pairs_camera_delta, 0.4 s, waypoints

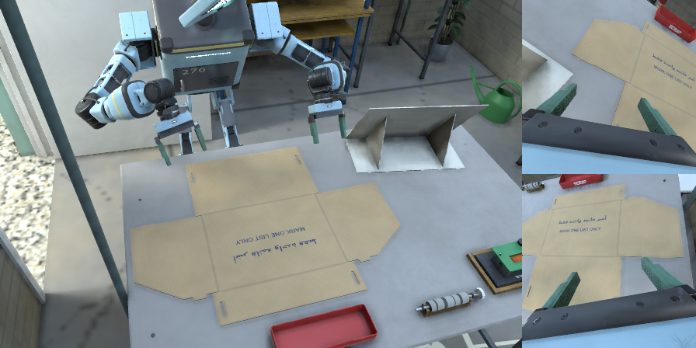R -233 -61 1326, 36 92 18, -86 40 -32, 110. L 243 -128 1495, 18 98 8, -88 19 -44, 110. Base. Camera 1108, 3 -70 -71

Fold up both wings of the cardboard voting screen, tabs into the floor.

R: position x=-17 y=+126 z=-25 rotation rx=+4.0 ry=+17.5 rz=+19.3 | L: position x=+4 y=+138 z=-68 rotation rx=+16.2 ry=-2.0 rz=-4.7 | base forward=+0 left=+0 turn_left=+0.0
